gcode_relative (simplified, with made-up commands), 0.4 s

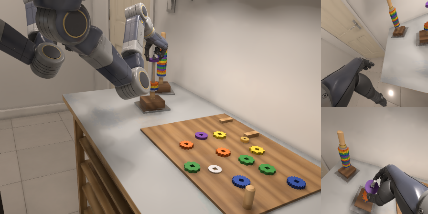R 640 -206 230, 26 27 -93, 70 -71 0, 26, tips 15 18 124, 15 73 125, 6 45 65, -10 43 57, -22 42 52. L 489 163 240, 0 0 -100, -100 0 0, 96, tips 15 12 123, 21 -106 124, 4 -106 125, -13 -107 122, -28 -104 102. Base. Camera -504 -727 501, 86 36 -37, 40 -91 5

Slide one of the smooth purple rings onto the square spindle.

T1 G91 G1 X-1.0 Y-0.2 Z-67.8 A0.0 B0.0 C0.0 S10.6
T1 M100 (thumb) 0.1 -0.3 0.9
T1 M100 (index) -0.6 -0.4 0.3
T1 M100 (little) 0.2 0.3 0.6
